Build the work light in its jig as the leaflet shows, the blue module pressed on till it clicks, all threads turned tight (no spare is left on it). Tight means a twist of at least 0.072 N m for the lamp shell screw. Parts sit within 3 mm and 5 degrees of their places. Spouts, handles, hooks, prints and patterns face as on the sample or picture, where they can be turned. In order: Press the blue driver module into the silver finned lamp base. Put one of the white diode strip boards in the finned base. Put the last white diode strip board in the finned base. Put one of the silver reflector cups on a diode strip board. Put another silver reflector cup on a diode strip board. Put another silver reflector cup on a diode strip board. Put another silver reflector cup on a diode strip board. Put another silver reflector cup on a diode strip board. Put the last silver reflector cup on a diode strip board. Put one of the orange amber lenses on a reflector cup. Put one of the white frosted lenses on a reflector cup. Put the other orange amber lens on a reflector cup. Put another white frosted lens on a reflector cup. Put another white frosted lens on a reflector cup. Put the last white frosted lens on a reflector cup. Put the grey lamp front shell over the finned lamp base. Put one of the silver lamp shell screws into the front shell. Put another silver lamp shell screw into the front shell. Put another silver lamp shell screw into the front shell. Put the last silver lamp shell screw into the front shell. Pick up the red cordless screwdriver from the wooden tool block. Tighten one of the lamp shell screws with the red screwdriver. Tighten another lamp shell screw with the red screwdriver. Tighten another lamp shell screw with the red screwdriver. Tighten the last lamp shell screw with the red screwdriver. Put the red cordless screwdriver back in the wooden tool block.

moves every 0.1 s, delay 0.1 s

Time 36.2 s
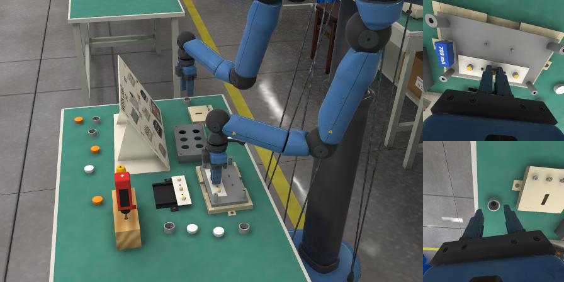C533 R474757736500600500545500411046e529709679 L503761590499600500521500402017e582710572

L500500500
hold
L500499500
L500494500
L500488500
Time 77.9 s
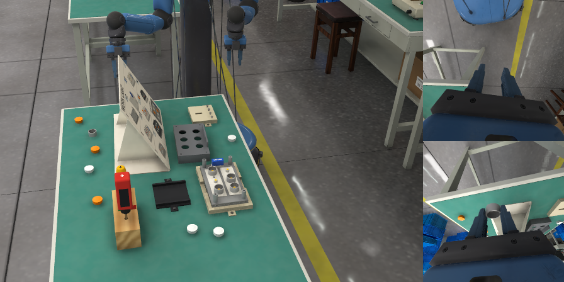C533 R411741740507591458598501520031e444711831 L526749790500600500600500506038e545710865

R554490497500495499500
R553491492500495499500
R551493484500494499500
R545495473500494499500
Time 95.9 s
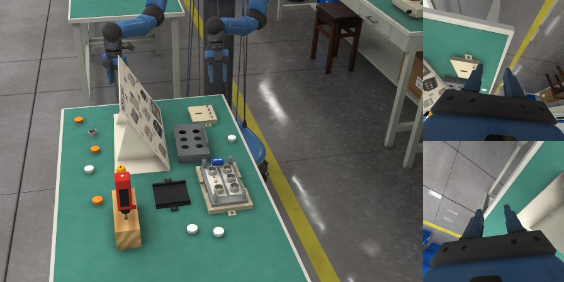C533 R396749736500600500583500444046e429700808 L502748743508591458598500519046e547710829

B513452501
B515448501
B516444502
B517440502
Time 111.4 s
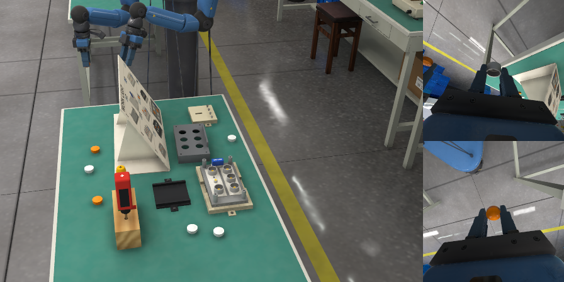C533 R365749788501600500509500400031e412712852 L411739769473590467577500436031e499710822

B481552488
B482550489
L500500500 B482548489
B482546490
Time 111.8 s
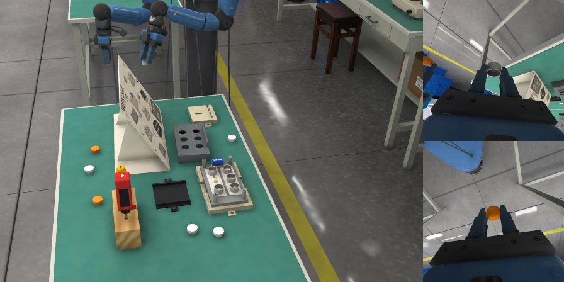C533 R386749796500600500506500400031e435712858 L432739775472590468574500433031e521710825

B483544490
B485542491
B486539492
B487535493
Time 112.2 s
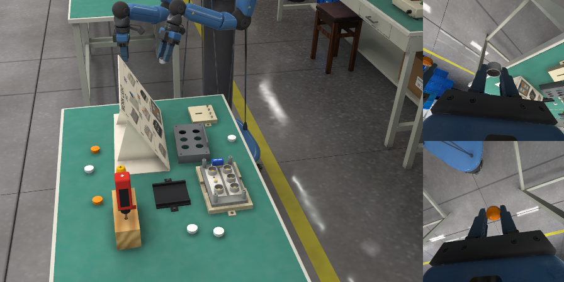C533 R405749802500600499503499400031e455712863 L450739780471590469572500431031e540710827

B488531493
B489528494
B491524495
B492520495
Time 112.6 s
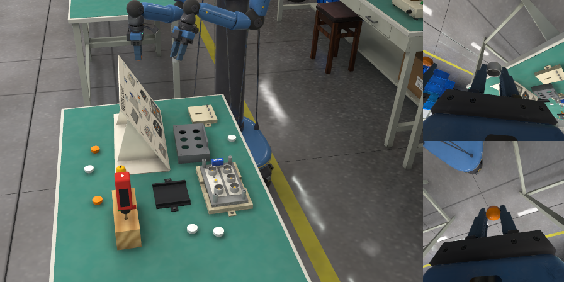C533 R418749806500600500501500400031e469712865 L463739782470590470571500429031e553710828

B494516496
B495512497
B497508498
hold
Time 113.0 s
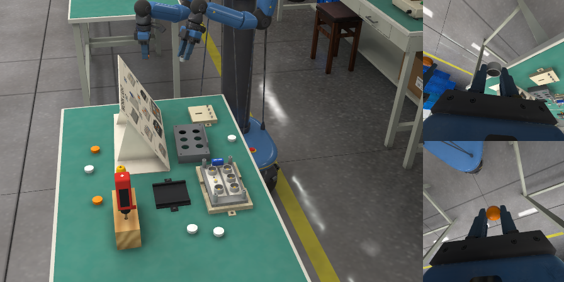C533 R424749808500600500500500400031e475712866 L469739784470590470570500429031e558710828

B500505499
B501512495
B503523490
B504533485
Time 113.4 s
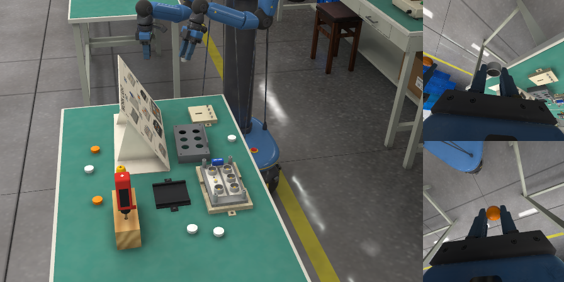C533 R426750808501600499499499400031e480712865 L470740784470591470569499428031e562710826

B505542482
B506550479
B507555476
B507559474
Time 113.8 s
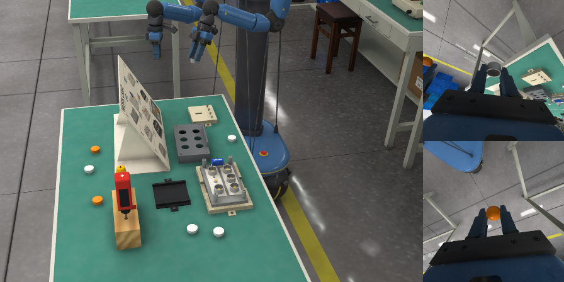C533 R442749806501600499493499400031e499712860 L485739779468590472565500424031e579710815

B508561473
B508562472
B508561473
B507558474
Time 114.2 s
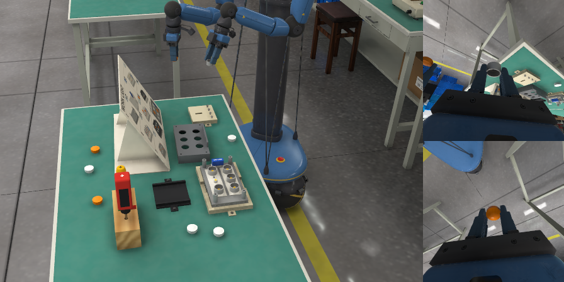C533 R462749803500600499484500401031e524712852 L503739772465590475558500419031e600710800

B507554476
B506548478
B505542481
B504533485
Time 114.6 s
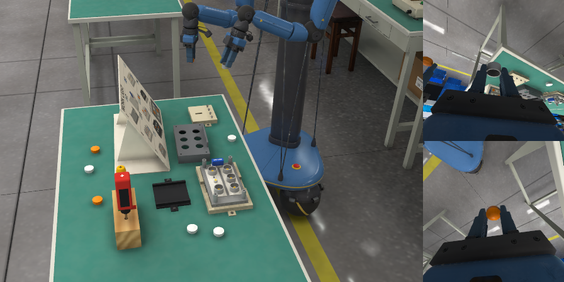C533 R480749798500600500477500403031e544712843 L518739765463590478552500415031e616710787

B503524490
B501514494
B501506497
B504506497
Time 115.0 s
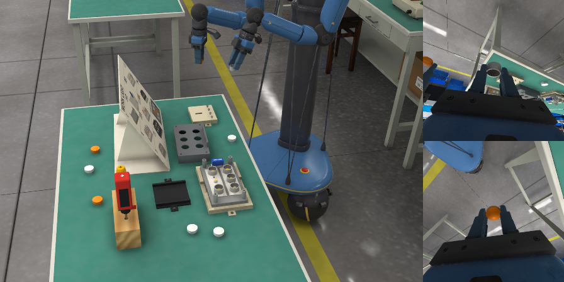C533 R487749796500600500474500403031e550712840 L524739761463590479550500413031e621710782

B509514493
B516525487
B522535483
B526543479
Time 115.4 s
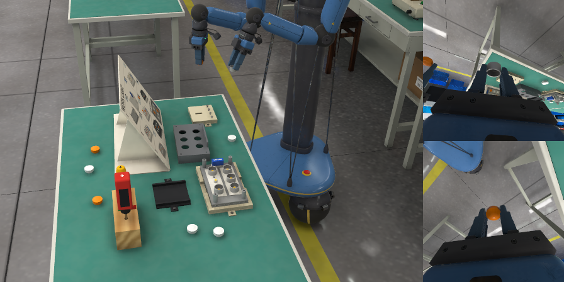C533 R488750793501600499471499404031e555712832 L524739757463590479547499412031e624710771

B530548476
B533552474
B534553473
B534553472
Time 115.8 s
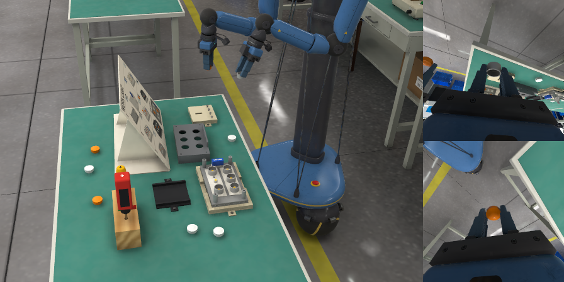C533 R499749777500600499464500407031e568712811 L532739739461590482540500408031e632710745

B534552473
B532550475
B530547477
B526541479
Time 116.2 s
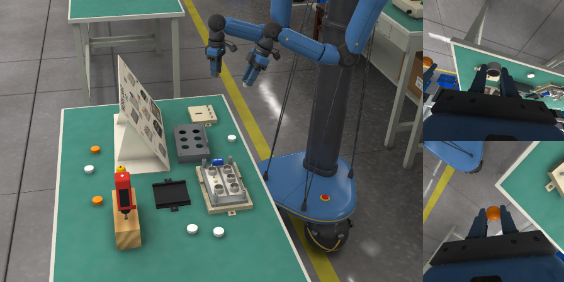C533 R507749761500600500457500410031e578712790 L537739720460590486533500405031e637710719

B521533483
B515525487
B510516491
B504506496
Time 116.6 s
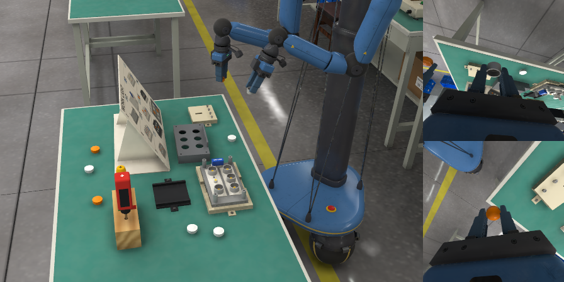C533 R511749751500600500452500412031e583712779 L539740709459590488528500404031e639710705

B502501500
B504502500
B508505499
B512508499
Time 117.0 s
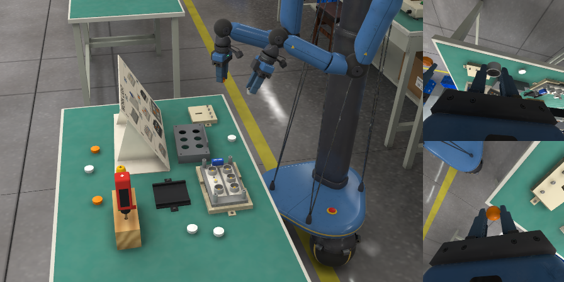C533 R511749751500600499452499412031e583712777 L538739708459590488528499404031e638710703

B516511499
B519513499
B522514498
B524515498
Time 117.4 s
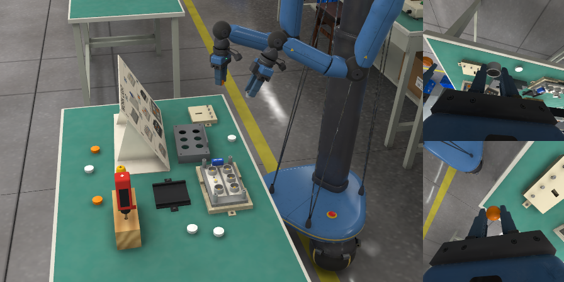C533 R509749741500600499452500412031e581712767 L537739699459590488527500404031e636710694

B527516497
B529517497
B532519497
B534521497
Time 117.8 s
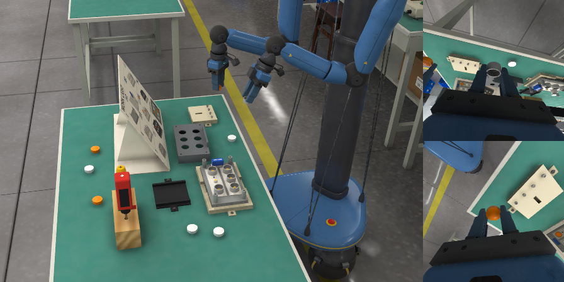C533 R506749729500600499451499413031e578712753 L533739686459590488526499404031e632710679

B536523497
B538523497
B539524497
B540524496
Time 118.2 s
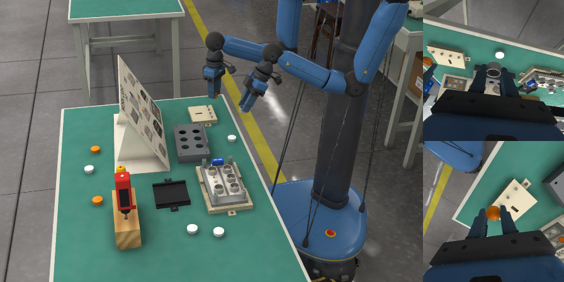C533 R502749711500600499450500413031e574712734 L528739668459590489525500403031e627710660

B541525496
B541525496
B541526496
B541526496
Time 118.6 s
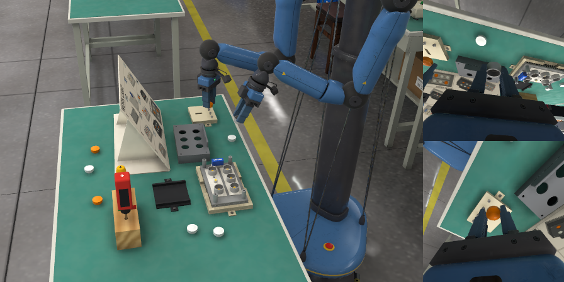C533 R496749692500600499449500414031e569712714 L522740649459590489524500403031e621710639

B541525497
B540524497
B539524496
B538523496
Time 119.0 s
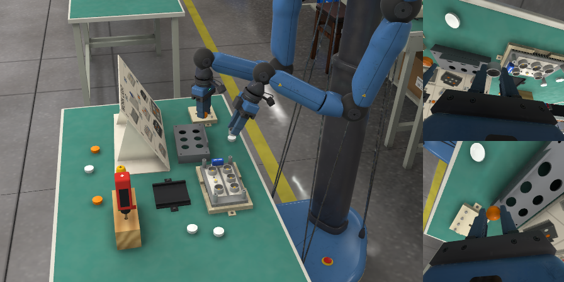C533 R491749672500600499448500414031e564712694 L517739629459590490523500403031e616710618

B537522497
B534521497
B532520497
B530519497
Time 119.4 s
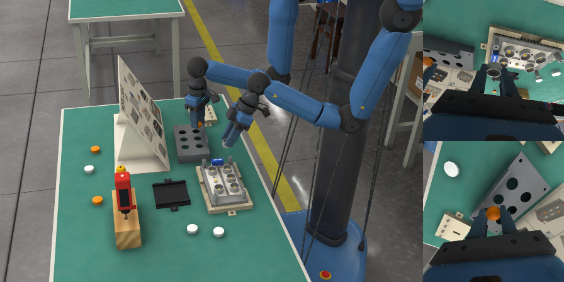C533 R486749655500600499447500415031e559712677 L511740612458590490522500402031e610710601

B527517498
B524515498
B522513498
B519511498
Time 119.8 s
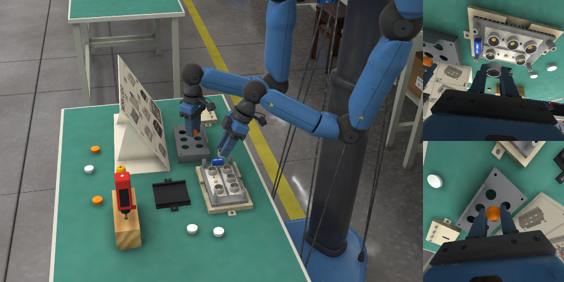C533 R483749643500600500447500415031e556712665 L507740599458590491522500402031e606710588

B515509499
B512508499
B509506499
B505503499
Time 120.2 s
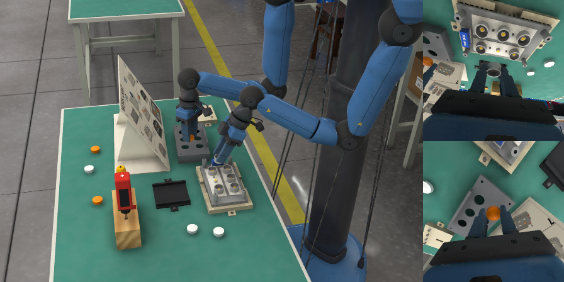C533 R480749636500600499446500416031e554712658 L505740592458590491521500402031e604710582

hold
hold
hold
hold
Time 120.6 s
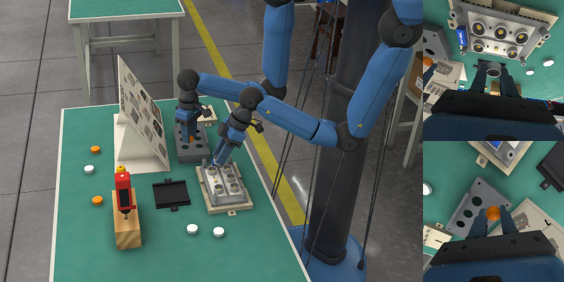C533 R480749636500600499446500416031e554712658 L505739592458590491521500402031e604710581

hold
hold
L499502499
L498505499
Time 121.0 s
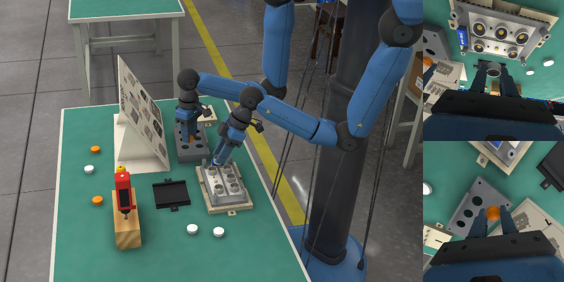C533 R480749635500600499446500416031e554712658 L505740591458590491521500402031e604710581

L495510499
L492514498500501500500
L492515497
L493514496
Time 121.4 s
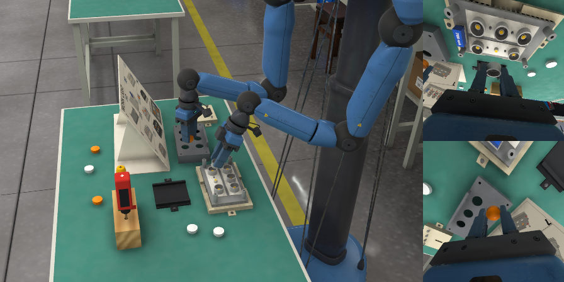C533 R480749636500600499446500416031e554712658 L502745591458591491520500402031e603709581

L496510497
L498504499
L500501500
hold
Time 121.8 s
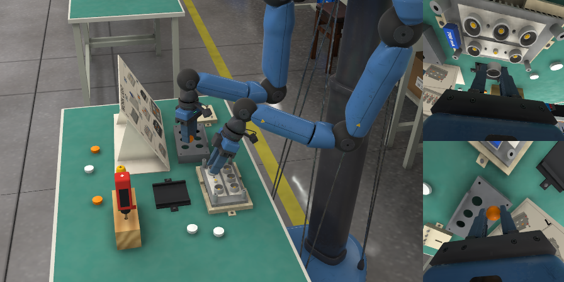C533 R480749636500600499446500416031e554712658 L500748590458590491520500402031e602709581

hold
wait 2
L503504501
L506510502
L506518501501500499500
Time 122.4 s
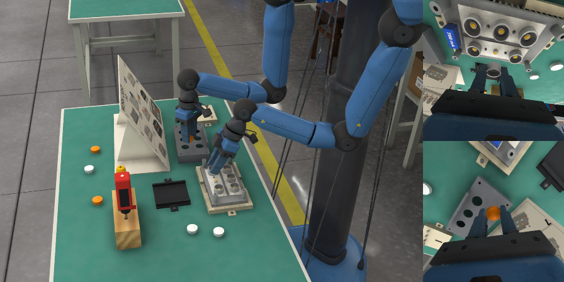C533 R480749636500600499446500416031e554712658 L501750590458590491520500402031e604710581

L504523501
L502520500
L501513500500500500510
L501506500500500500507
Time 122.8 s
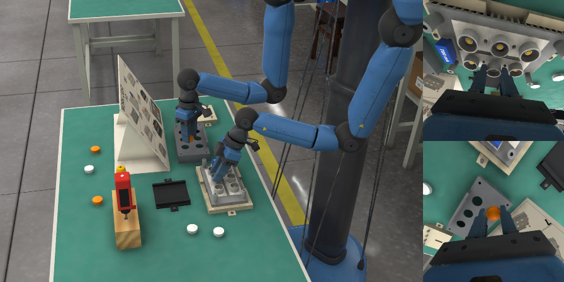C533 R480749636500600499446500416031e554712658 L503758590459591492520500402031e605710581

hold
hold
L500498500
R503499498 L500492500
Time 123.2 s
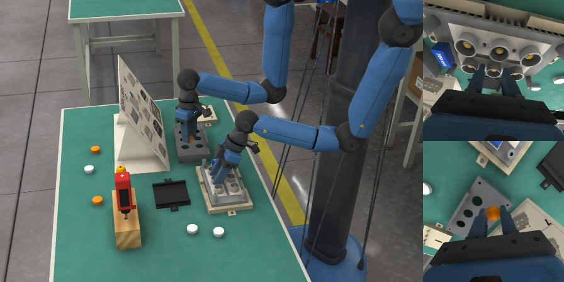C533 R480749636500600499446500416031e554712658 L503759590459591492520500402038e605710580

R506499494 L499485499
R512500488 L498483495
R519500482 L496485489500500499508
R527499476 L493489478501500495500
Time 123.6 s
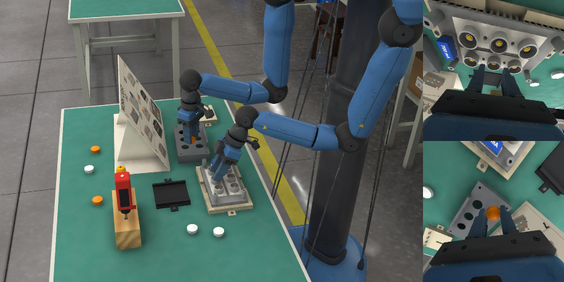C533 R484749632500600500446500416031e557711660 L502753589459591492520500402038e604710580

R531499471 L489492469501500492500
R534500468500501500500 L487496463502500491500
R535500467 L486500459502499490500
R533500470 L485501457502500490500
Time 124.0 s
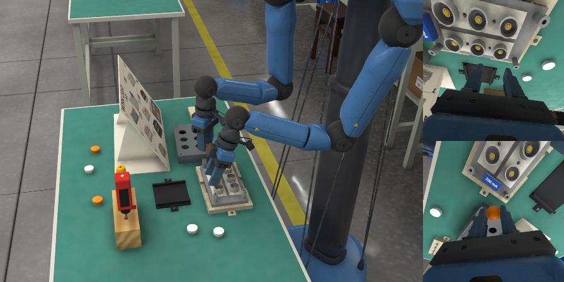C533 R498749619500600500446500416031e561711665 L498751574470595494520501402046e592706577

R529500473 L485501456502500489500
R523500478 L485503456502500489500
R517500484 L485504456501500489500
R510500491 L486506460501500490500
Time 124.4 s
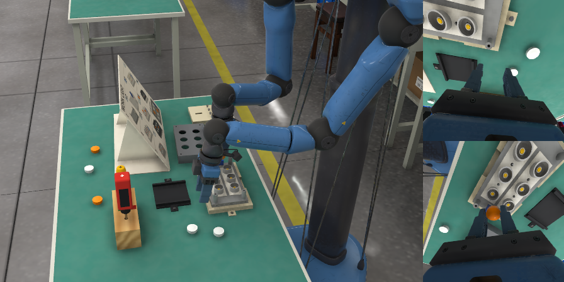C533 R510749608499600500446500416031e559711668 L491752555487599498520501402046e575697568

R504500496 L488507465502500492500
R502500499 L492509474501500494500
L495509484500500495500
L498507492
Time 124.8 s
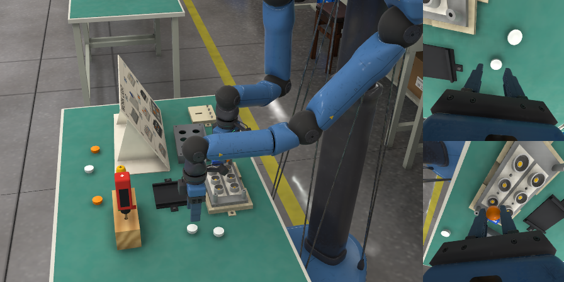C533 R512749606500600500446500416031e559711668 L486756541499600500520500402046e563687561

R500499500 L500504497
hold
hold
L500500501
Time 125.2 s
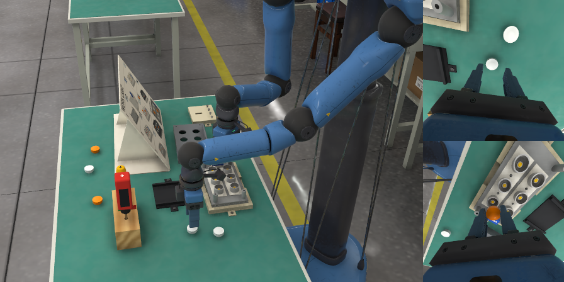C533 R512749606500600500446500416031e559711668 L486757539500600500520500402046e562686560

hold
hold
hold
R503502499 L500503501
R505506497 L500508502
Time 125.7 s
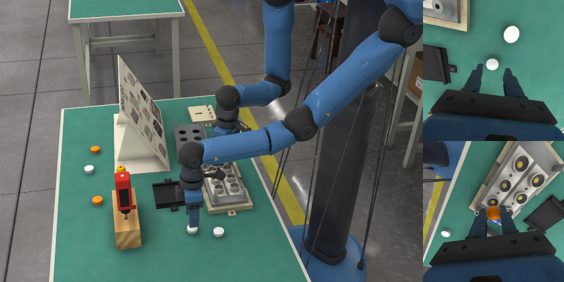C533 R512750606500600500446500416031e559711668 L486758540500600500520500402046e562686561

R505513497 L499517502500499500500
R503518498500501500500 L499523502
R501515499 L499518501
R500509500500500500500 L500511500
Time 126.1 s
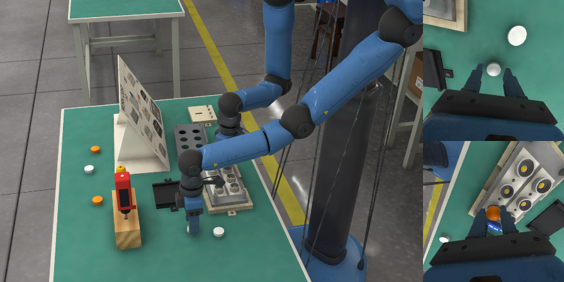C533 R514756605500600500445500417031e559710670 L486766540500600500521500402046e559683560

R500504500 L500505500
hold
hold
R500500500500500500507 L500500500501500500483
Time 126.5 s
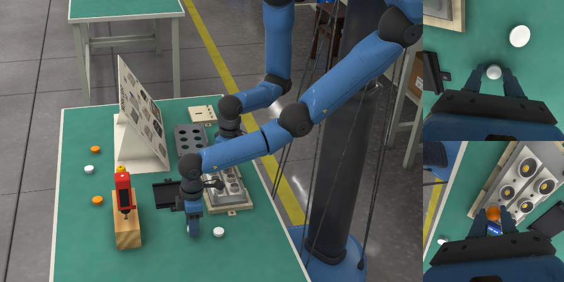C533 R514757605500600500445500417031e559710670 L486768540500600500521500402046e558683560

hold
L500499500500500500500
hold
R500499500 L500500500500500500497
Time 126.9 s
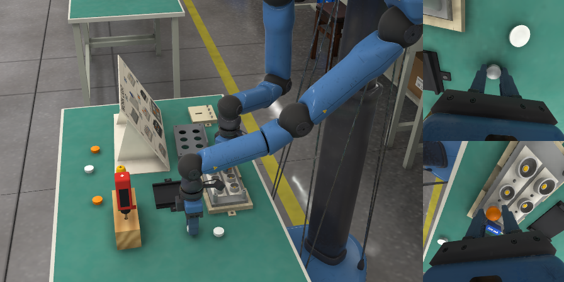C533 R514757605500600500445500417038e559710670 L486768540500600501521500402031e558683560

R500493500
R499486500
R493486499
R484489497500500500508 L501499500
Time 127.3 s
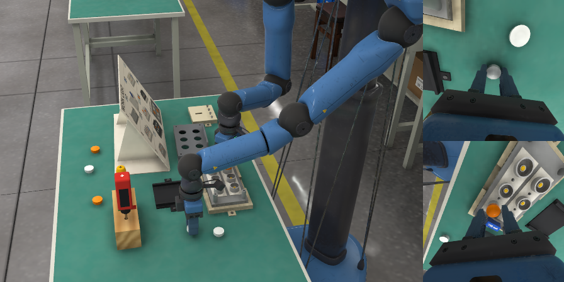C533 R512753605500600500445500416038e559711668 L486768540500600501521501402031e558682560

R470492495 L500494500
R459495493 L500489500
R453498492501496501500 L501484501
R450499492502492503500 L502480503
